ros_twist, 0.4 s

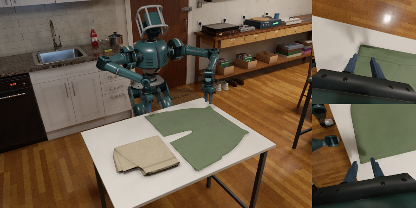R 423 -223 861, 7 0 -100, 100 2 7, 38. L 534 206 866, 8 0 -100, 100 0 8, 39. Base. Camera 1829 -826 1722, -80 38 -47, 44 90 -3

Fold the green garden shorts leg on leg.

right_twist: {linear: {x: 0.000, y: 0.000, z: -0.009}, angular: {x: 0.00, y: 0.00, z: 0.00}}
right_gripper: {position: 0.038}
left_twist: {linear: {x: 0.000, y: 0.000, z: -0.008}, angular: {x: 0.00, y: 0.00, z: 0.00}}
left_gripper: {position: 0.039}
cmd_vel: {linear: {x: 0.000, y: 0.000}, angular: {z: 0.000}}
